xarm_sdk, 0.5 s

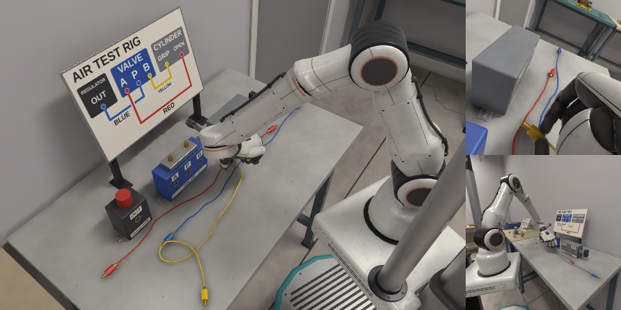R 491 254 40, 21 5 -98, 28 -96 2, 1, tips 24 49 155, 26 79 157, 9 64 89, -14 61 80, -31 60 72. Base. Camera -209 670 957, 58 -34 -74, -51 -86 0
arm.set_servo_cartesian([491.3, 254.2, 40.4, 179.0, -12.6, 16.6])
arm.set_gripper_position(4)
arm.move_thumb(24.3, 49.2, 154.9)
arm.move_index(26.2, 78.5, 156.8)
arm.move_middle(9.2, 63.7, 89.5)
arm.move_ring(-14.5, 61.0, 79.7)
arm.move_little(-31.2, 59.5, 72.3)
base.move(0.0, 0.0, 0.0)

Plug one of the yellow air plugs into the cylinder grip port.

arm.set_servo_cartesian([475.5, 205.1, 48.4, 179.6, -12.2, 19.2])
arm.set_gripper_position(0)
arm.move_thumb(26.3, 66.3, 145.8)
arm.move_index(29.0, 63.4, 147.7)
arm.move_middle(9.2, 63.6, 89.7)
arm.move_ring(-14.7, 61.6, 79.1)
arm.move_little(-30.5, 59.2, 72.6)
base.move(-0.1, -0.1, 0.0)
